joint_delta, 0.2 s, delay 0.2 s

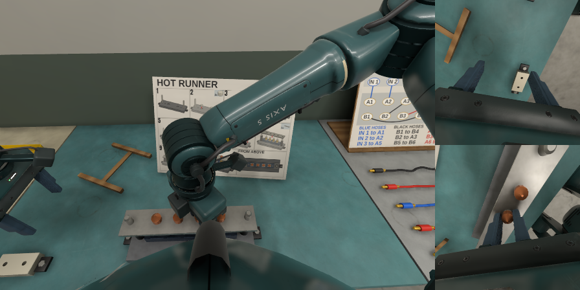R joints 110 5 -109 119 -80 66 159, 278 31 122, 0 1 -100, -77 -64 -1, 20. L joints 99 92 -97 134 -89 91 -48, 294 355 145, 0 0 -100, -100 -1 0, 80. Torso joints 434. Base. Camera 110 -3 504, 70 -2 -71, -3 -100 0

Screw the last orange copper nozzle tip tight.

R498500500499500500496515 B500500500
